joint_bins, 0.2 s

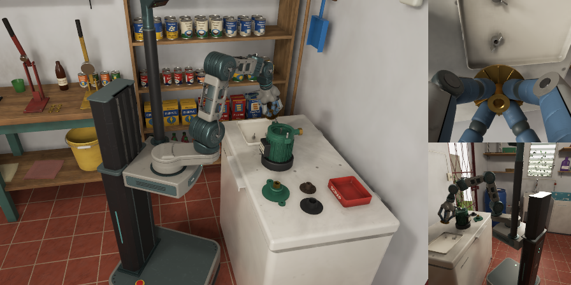R joints -24 -40 8 105 2 45 -12, 416 461 173, 18 31 -93, 25 90 35, 18, tips 0 -19 157, 18 0 158, 0 17 156, -18 0 157. Torso joints 581. Base. Camera 589 -1018 927, -25 80 -54, 95 31 1

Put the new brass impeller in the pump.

137 130 111 127 127 148 117 5 128 128 128 128 128 128 128 128 128 128 128 128 128 128 128 128
